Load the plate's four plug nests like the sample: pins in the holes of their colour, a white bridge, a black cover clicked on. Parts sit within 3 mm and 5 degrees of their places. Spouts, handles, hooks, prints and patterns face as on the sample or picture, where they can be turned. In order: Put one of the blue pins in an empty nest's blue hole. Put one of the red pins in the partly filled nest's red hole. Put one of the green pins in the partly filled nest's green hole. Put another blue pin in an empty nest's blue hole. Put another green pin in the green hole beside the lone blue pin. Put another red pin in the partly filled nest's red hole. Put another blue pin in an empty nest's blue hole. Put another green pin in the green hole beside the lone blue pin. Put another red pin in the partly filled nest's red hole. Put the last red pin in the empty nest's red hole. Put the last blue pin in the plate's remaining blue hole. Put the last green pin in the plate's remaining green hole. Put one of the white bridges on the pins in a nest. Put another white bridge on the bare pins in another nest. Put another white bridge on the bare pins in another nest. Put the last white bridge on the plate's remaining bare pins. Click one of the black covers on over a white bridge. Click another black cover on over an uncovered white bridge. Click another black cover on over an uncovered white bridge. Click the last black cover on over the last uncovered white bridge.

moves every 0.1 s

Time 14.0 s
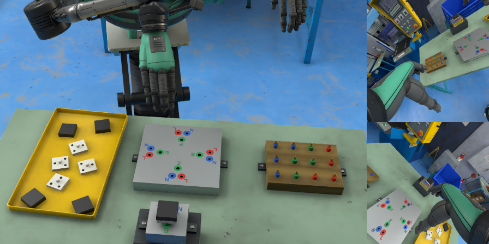C543 R489680477500600500515500401096t515488623i521606624m504606625r487607622l472604602e412665532 L565673546500600500485500599096t515512623i521394624m504394625r487393622l472396602e598679625

hold
B503499500
B511497500
B519496500
B522495500
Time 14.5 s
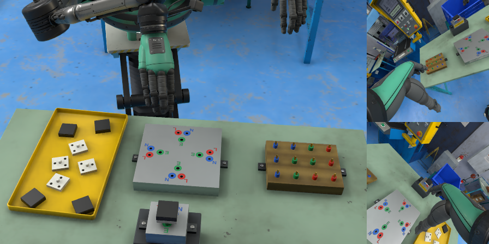C543 R488680473500600500515500401096t515488623i521606624m504606625r487607622l472604602e412665528 L565672542500600500485500599096t515512623i521394624m504394625r487393622l472396602e598679621

B518496500
B510497500
L500498505
hold
hold
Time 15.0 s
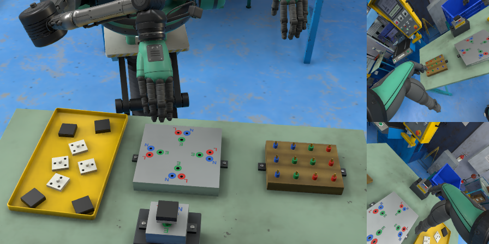C543 R488680469500600500515500401096t515488623i521606624m504606625r487607622l472604602e411665523 L564672538500600500485500599096t515512623i521394624m504394625r487393622l472396602e597679616

hold
hold
hold
hold
hold
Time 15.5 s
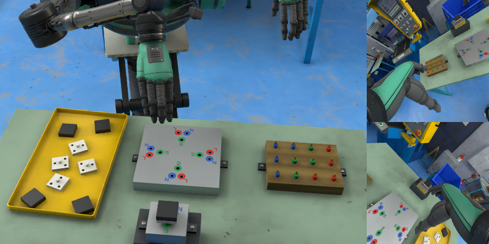C543 R488680468500600500515500401096t515488623i521606624m504606625r487607622l472604602e411665523 L564673537500600500485500599096t515512623i521394624m504394625r487393622l472396602e597679616

hold
hold
Lm500501500
Li498500500m500515500r500508501l500501501
Li496500500m500547485r500538496l502520507
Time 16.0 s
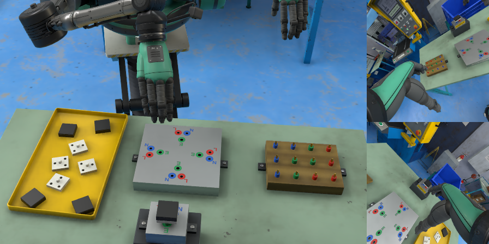C543 R488680468500600500515500401096t515488623i521606624m504606625r487607622l472604602e411665523 L564673538500600500485500599096t515512623i520394624m504403625r487398622l472397603e597679616

Li495500500m501555465r502563471l505552498
Lm502543453r502554450l507563471
Li498500500m502518464r503528451l505542452
hold
Lm501501494l500500482
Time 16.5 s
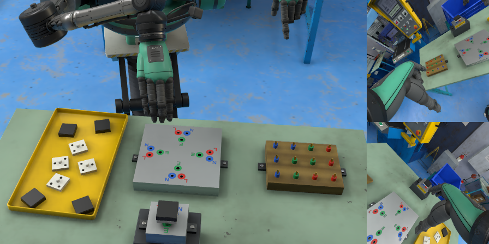C543 R488680468500600500515500401096t515488623i521606624m504606625r487607622l472604602e411665523 L564673538500600500485500599072t515512623i516395624m506456576r490460568l478461563e597679616

Lr500499497
Lr500500498l501500498
L500500499r500500499
L501501497500500501500
L502503494500500503500
L502504492500499504500e500505495
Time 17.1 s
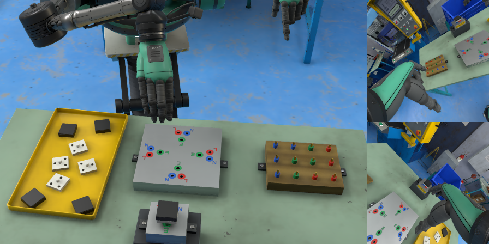C543 R488680468500600500515500401096t515488623i521606624m504606625r487607622l472604602e411665523 L565673536498600500485500599072t515512623i516395624m507456575r490460566l479461560e597679616

L503506489499499504500
L503506487499499505500
L502509484499499506500e499508492
L502510482499499506500e499509489
L501511479499500507500e499510488
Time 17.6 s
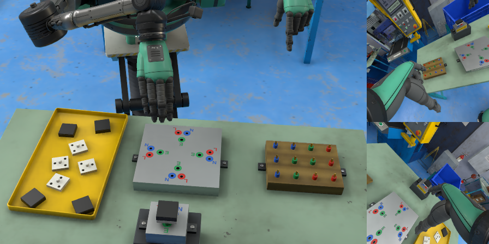C543 R488680468500600500515500401096t515488623i521606624m504606625r487607622l472604602e411664523 L566677529489599499483499599072t515512623i516395624m507456575r490460566l479461560e597683613

L500513476500500507500e500509489
L498513473499500506500e499508485
L496516472499500506500
L494516471500500506500e498507483
L492518470500501505500e497504481
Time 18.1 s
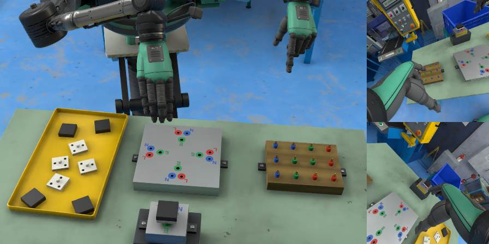C543 R488680468500600500515500401096t515488623i521606624m504606625r487607622l472604602e411665523 L565685516477597499483497599072t515512623i516394624m507456575r490460566l479461560e596687605

L491518469500501503500e497502481
L489519468500501502500e497500481
L488519468500501501500e497497480
L488519469500501499500e496496479
L489519471500501498500e496494481
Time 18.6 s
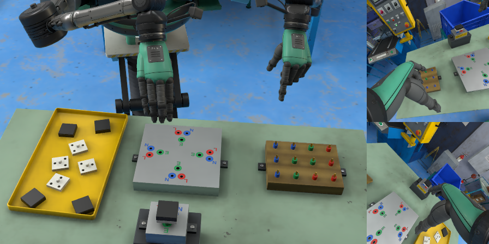C543 R488681468500600500515500401096t515488623i521606624m504606625r487607622l472604602e411665523 L560695500475597501485496599072t515512623i516394624m507456575r490460566l479461560e595687594

L489518473500501497500e496492483
L491518475500501496500e496490484
L492517476500501495500e495489483
L495515478499500494500e495488484
L497513480499500493500e496487488
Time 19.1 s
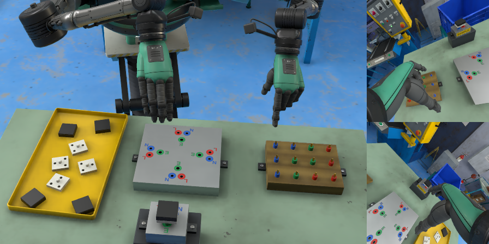C543 R488680468500600500515500401096t515488623i521606624m504606625r487607622l472604602e411665523 L557704487482598502486496599072t515512623i516394624m507456575r490460566l479461560e592682585

L501512482499500493500e496487489
L502509484499500493500e496487491
L504508487499500493500e496488491
L505506489499500493500e496489492
L506506491500499494500e497492494
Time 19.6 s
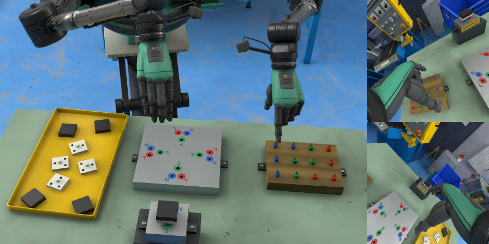C543 R488681468500600500515500401096t515488623i521606624m504606625r487607622l472604602e411665523 L559709479494600501486498599072t515512623i516394624m507456575r490460566l479461560e590676580

L505503493499499495500e498491497
L505502495499499496500e498493497
L503500496499500497500e499496499
Le499499498
hold
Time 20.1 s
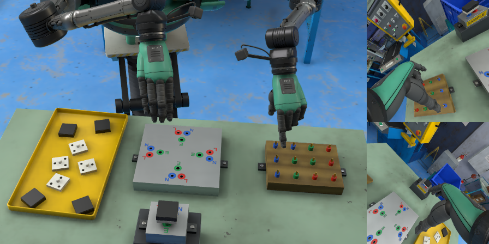C543 R488681468500600500515500401096t515488623i521606624m504606625r487607622l472604602e411665523 L561711476500600500485500599072t515512623i516394624m507456575r490460566l479461560e589673578

L500499500
hold
hold
hold
R494500500 L500501500t500499500i500501500
R487500501 L500502500t500494502i500506502
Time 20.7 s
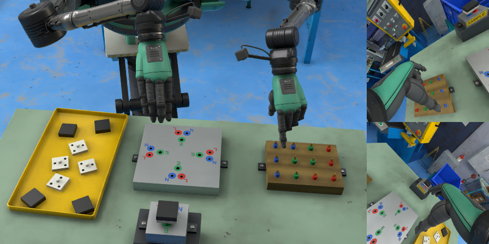C543 R487680468500600500515500401096t515488623i521606624m504606625r487607622l472604602e411665523 L562711476500600500485500599071t515511623i516396624m507456575r490460566l479461560e589673578

R475500501 L500503500t500489501i500511501
R465499501 L500503501t500485501i500515501
R457499501 L500503501i500512500
R455499502 L500503500t500490500i500510500
R455500502 L500505500t500488500i500512500
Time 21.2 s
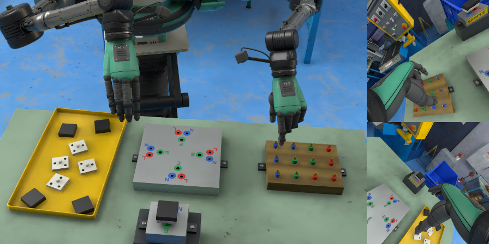C543 R467680469500600499515499401096t515488623i521606624m504606625r487607622l472604602e395667525 L562713476500600500485500599044t515494625i516414626m507456575r490460566l479461560e589674579

R456500501 L500508500t500488500i500512500
R456499501 L500510500t500489500i500511500
R456499501 L500510500t500491500i500512500
R455499501 L500509500t500491500i500511500
R455499502 L500509500t500491500i500506500
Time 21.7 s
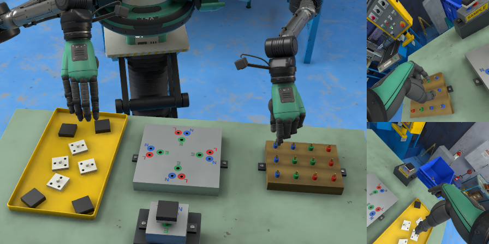C543 R445680469500600499515499401096t515488623i521606624m504606625r487607622l472604602e378670532 L562718476500600500485500599019t515478625i516433626m507456575r490460566l479461560e589675579

R455500502 L500509500t500497499i500505499
R455500501 L500510501t501485496i502517495m500500498r500499498l500500498
R456499501 L500510501t499497500i499501500m499500500r500499500l500500499
R456499501 L500510500t501490498i501508498m500500499r500500499l500500499
R456500502 L500509500t499504501i498491502m500500501r500500501l500500501
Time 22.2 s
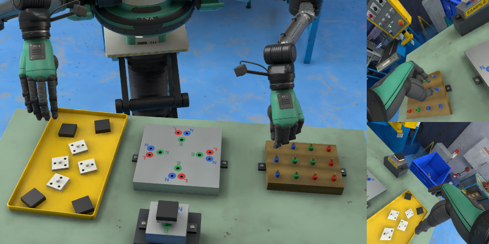C543 R422680470500600499515499401096t515488623i521606624m504606625r487607622l472604602e364673543 L562723476500600500485500599003t516467623i516442624m506456574r490460565l479461559e589677579

R455500502 L500509500t500503501i499494501
R457499501 L500507500
R460499501 L500504500
R470500501 L500503500t500501500
R481500501 L500503500
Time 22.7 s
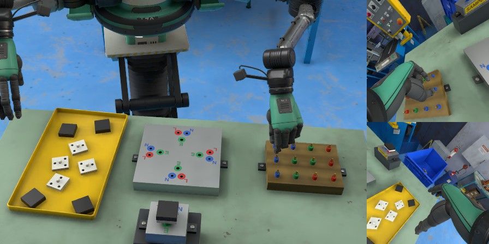C543 R403680470500600499515499401096t515488623i521606624m504606625r487607622l472604602e355674553 L562726476500600500485500599011t515472624i515435625m506456574r490459566l479461560e589678579

R491500500 L500503500
L500503500
hold
hold
L500500501
hold
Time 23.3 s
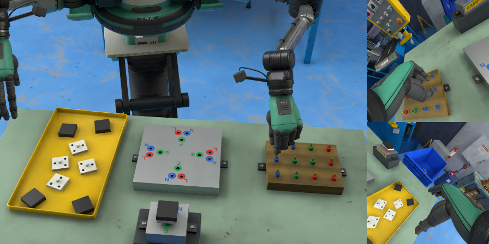C543 R402680470500600499515500401096t515488623i521606624m504606625r487607622l472604602e354674554 L562727476500600500485500599012t515472624i515435625m506456574r490459566l479461560e589678579

hold
hold
L501500500
L503501500e500496500
L505502501
L506501502
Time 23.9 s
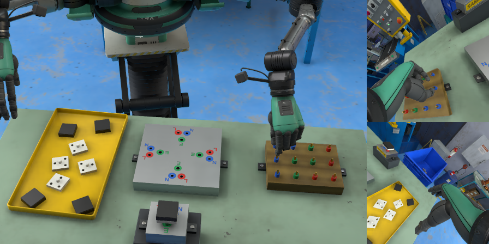C543 R402680470500600499515500401096t515488623i521606624m504606625r487607622l472604602e354674554 L563727477500600500485500599012t515472624i515435625m506456574r490459566l479461560e590677579

L505503502
L503504501
L501505500501500500500
L501505500
L501506500
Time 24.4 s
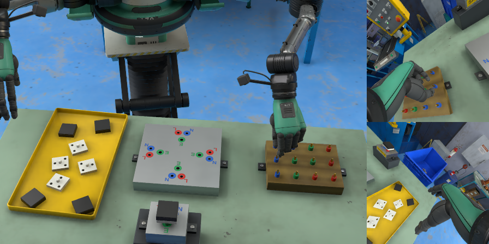C543 R402680470500600499515500401096t515488623i521606624m504606625r487607622l472604602e354674554 L564730477500600501485499599012t515472624i515435625m506456574r490459566l479461560e590678580

L501506500
L501506501
L500506501
L500506500
L500505500
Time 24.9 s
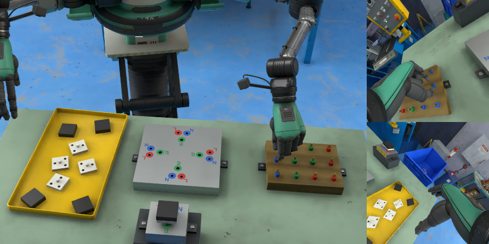C543 R402680470500600499515500401096t515488623i521606624m504606625r487607622l472604602e354674554 L565733477500600501485499599012t515472624i515435625m506456574r490459566l479461560e590679580

L500505500
L500506500
L500506500
L500506500
L500506501
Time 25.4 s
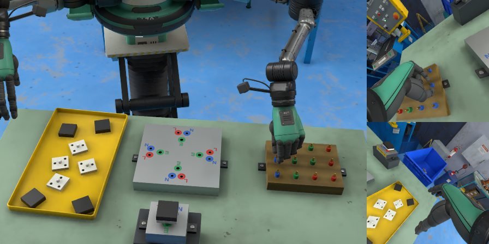C543 R402680470500600499515500401096t515488623i521606624m504606625r487607622l472604602e354674554 L565736477500600501485499599012t515472624i515435625m506456574r490459566l479461560e590680580

L500505501
L500503500
L500503500
L499503500
L500503500
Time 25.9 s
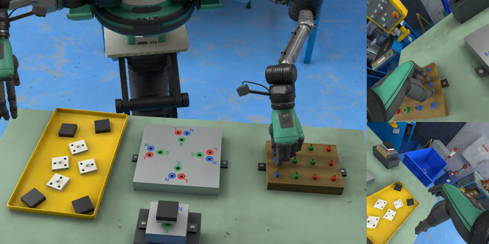C543 R402680470500600499515500401096t515488623i521606624m504606625r487607622l472604602e354674554 L565738477500600501485499599012t515472624i515435625m506456574r490459566l479461560e590681580

L500503500
L500505500
L500500500
hold
Li500499501
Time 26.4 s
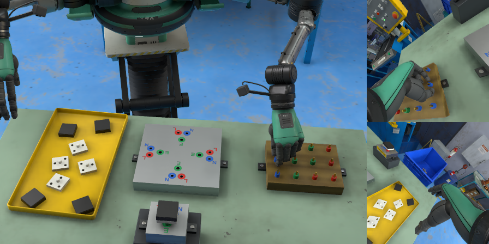C543 R402680470500600500515500401096t515488623i521606624m504606625r487607622l472604602e354674554 L565738477500600501485499599011t515472624i515436625m506456574r490459566l479461560e590681580

hold
L500500501
Li500498500
hold
hold
L500500500t500496500i500504500
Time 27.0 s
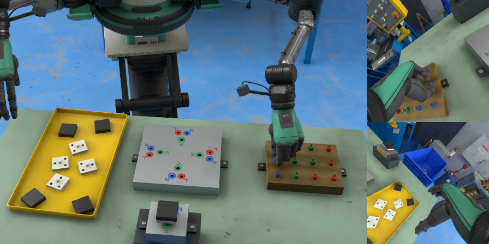C543 R402680470500600499515500401096t515488623i521606624m504606625r487607622l472604602e354674554 L565738477501600501485499599012t515472624i515435625m506456574r490459566l479461560e590681580

hold
Lt500496500i500505500
Lt500496500i501506500
Li501505500
Lt500497500i501506500
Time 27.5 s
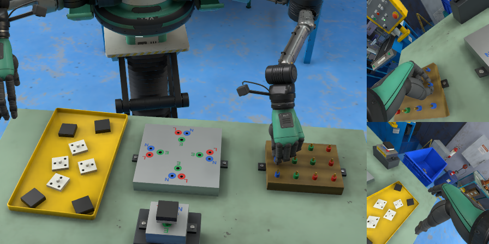C543 R402680470500600499515500401096t515488623i521606624m504606625r487607622l472604602e354674554 L565738477500600501485499599003t515466624i516441626m506456574r490459566l479461560e590681580

hold
Lt500497499i500505498m500500499l500500499
Lt501492497i501509496m500500497r500500497l500500498
Lt501489496i502512495l501500497
L500497501i502511496m500500497
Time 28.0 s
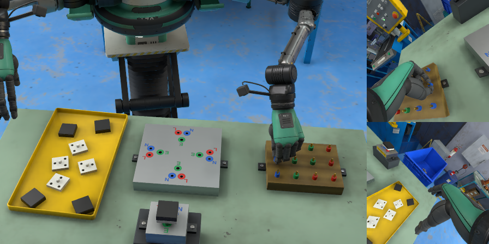C543 R402680470500600500515500401096t515488623i521606624m504606625r487607622l472604602e354674554 L565738477500600501485499599001t515465624i516443625m506456572r490459564l479461557e590681580

L500491501m500500497r500500497l501499497
L500484500m500500497
L500478500m500500497r500500497l500500498
L494474501m500500497r500500497l500500498
L482472503
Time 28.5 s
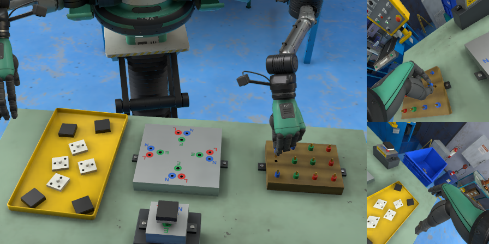C543 R402680470500600499515500401096t515488623i521606624m504606625r487607622l472604602e354674554 L563729477500600501485499599001t515465624i516443625m507456567r491460560l479460554e590679580

L467476505500501500500m500500497r499499497l500499498
L454483506
L447492507500501500500e491494484
L444497507500501500500m500500497r500499498l500499499e488494480
L444499507500502500500e486496478
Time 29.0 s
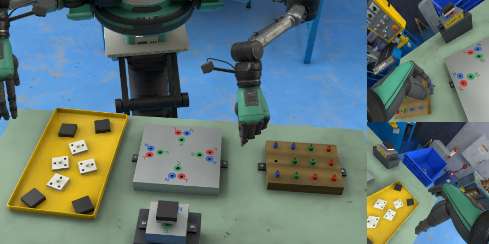C543 R402680470500600499515500401096t515488623i521606624m504606625r487607622l472604602e354674554 L538723480500600501487499599001t515465624i516443625m507455564r490458557l478459552e586676573

L443500507e483499475
L444500507e481499475
L444500508500501501500e478498474
L444499508500502501500
L444500508
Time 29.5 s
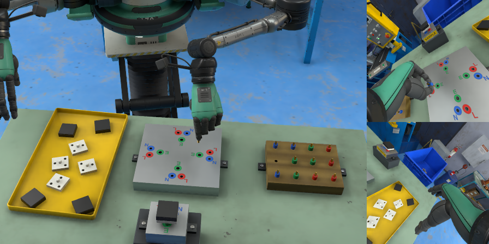C543 R402680470500600500515500401096t515488623i521606624m504606625r487607622l472604602e354674553 L509723483500600501490499599001t515465624i516443625m507456563r490458556l478459552e576675560

L444500507500502500500
L445501507e466497474
L448502507
L453506507500501500500
L464512505500501501500
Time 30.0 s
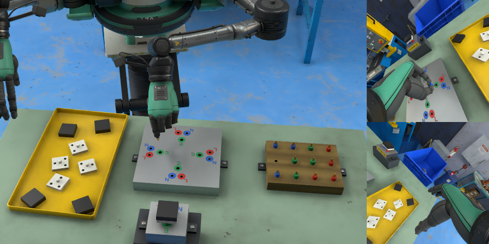C543 R401680470500600499515500401096t515488623i521606624m504606625r487607622l472604602e354674554 L483725486500600501492499600001t515465624i516443625m507456563r490458556l478459552e559675548

L480514503
L493511501
L499506501
hold
hold
hold
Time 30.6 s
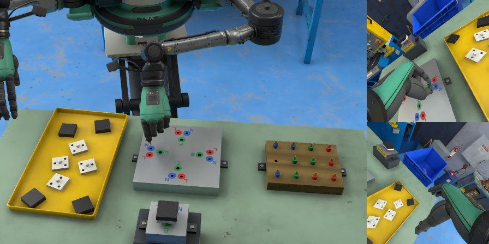C543 R402680470500600499515500401096t515488623i521606624m504606625r487607622l472604602e354674554 L480729486500600501492499600001t515465624i516443625m507456563r490458556l478459552e555678546

hold
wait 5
L501500500
L501502499500500499500
L501505499
L501506499499500499500
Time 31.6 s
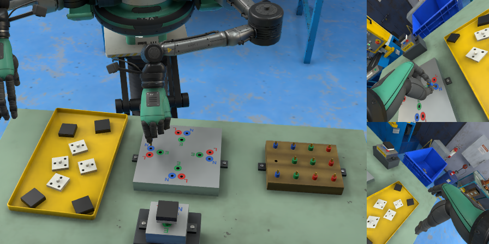C543 R402680470500600499515500401096t515488623i521606624m504606625r487607622l472604602e354674554 L480730486501600501492499600001t515465624i516443625m507456563r490458556l478459552e555678546

L501506499499500499500
L500505499
L500506500
L500506500
L500506500
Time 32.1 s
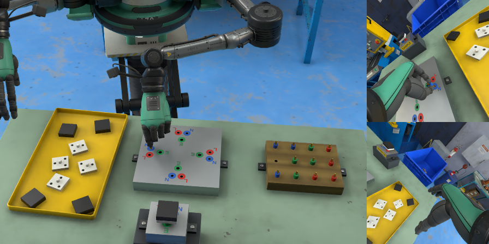C543 R402680470500600499515500401096t515488623i521606624m504606625r487607622l472604602e354674554 L480733485502600500492500600001t515465624i516443625m507456563r490458556l478459552e555679545

L500505500e500499500
L500505500
L499505500
L499506501
L500506500
